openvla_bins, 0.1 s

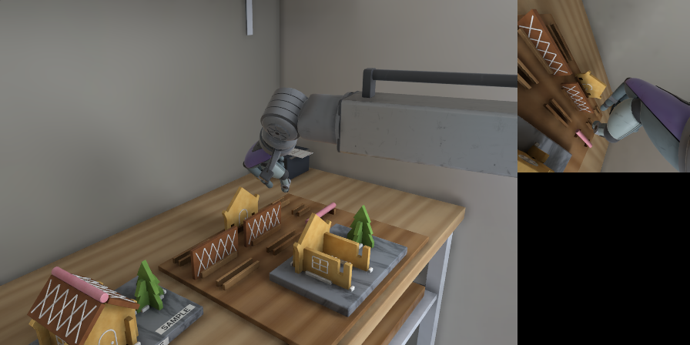R 35 25 874, 42 61 67, -76 -16 62, 9, tips 15 28 122, 15 67 123, 6 35 85, -8 30 76, -17 31 67. Base. Camera 506, -2 -93 -37

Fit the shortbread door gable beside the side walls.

116 126 142 130 128 129 23 128 128 128 128 128 128 128 128 128 128 128 128 128 128 128 128 128 128
